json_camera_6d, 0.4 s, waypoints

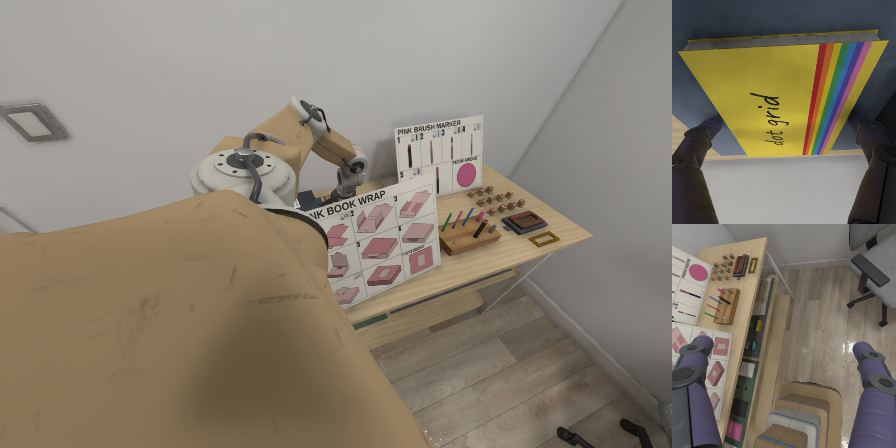R 416 153 34, 42 12 90, 43 85 -32, 126, tips 0 -74 146, 0 74 147. L 11 -74 907, -14 30 94, -95 22 -21, 119, tips 0 68 146, 0 -67 146. Base. Head 69 46. Camera 623, 0 -69 -72
{"right": {"position": [0.416, 0.153, 0.034], "rotation": [0.801, -0.516, -0.304, 0.427, 0.848, -0.315], "gripper": 0.126, "thumb": [0.000, -0.074, 0.146], "index": [0.000, 0.074, 0.147]}, "left": {"position": [0.011, -0.074, 0.907], "rotation": [0.269, 0.928, -0.257, -0.954, 0.219, -0.206], "gripper": 0.119, "thumb": [0.000, 0.068, 0.146], "index": [0.000, -0.067, 0.146]}, "base": [0.000, 0.000, 0.000], "head": [1.200, 0.801]}

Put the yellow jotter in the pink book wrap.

{"right": {"position": [0.416, 0.153, 0.034], "rotation": [0.800, -0.517, -0.305, 0.427, 0.847, -0.315], "gripper": 0.126, "thumb": [0.000, -0.074, 0.146], "index": [0.000, 0.074, 0.147]}, "left": {"position": [0.010, -0.072, 0.907], "rotation": [0.266, 0.928, -0.260, -0.954, 0.215, -0.207], "gripper": 0.095, "thumb": [0.000, 0.058, 0.148], "index": [0.000, -0.054, 0.149]}, "base": [0.000, 0.000, 0.000], "head": [1.200, 0.801]}
